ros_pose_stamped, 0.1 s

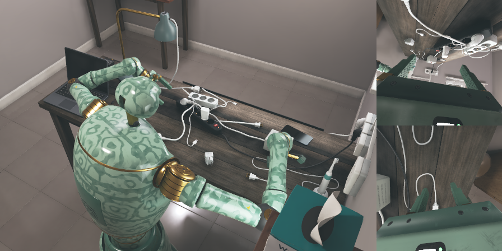R 518 -392 898, 11 -9 -99, -76 -65 -3, 55. L 455 239 1006, 38 -66 -65, 87 50 0, 110. Base. Camera -332 -769 2029, 49 53 -70, 72 -69 -2
right_pose: {position: {x: 0.5183, y: -0.3924, z: 0.8980}, orientation: {x: 0.905, y: -0.420, z: 0.069, w: 0.016}}
right_gripper: {position: 0.0548}
left_pose: {position: {x: 0.4547, y: 0.2390, z: 1.0061}, orientation: {x: 0.456, y: 0.785, z: -0.209, w: 0.364}}
left_gripper: {position: 0.1100}
base: {forward: 0.0000, left: 0.0000, turn_left: 0.000}

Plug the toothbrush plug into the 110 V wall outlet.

right_pose: {position: {x: 0.5036, y: -0.3484, z: 0.8834}, orientation: {x: 0.873, y: -0.480, z: -0.073, w: -0.054}}
left_pose: {position: {x: 0.4546, y: 0.2390, z: 1.0061}, orientation: {x: 0.456, y: 0.785, z: -0.210, w: 0.364}}
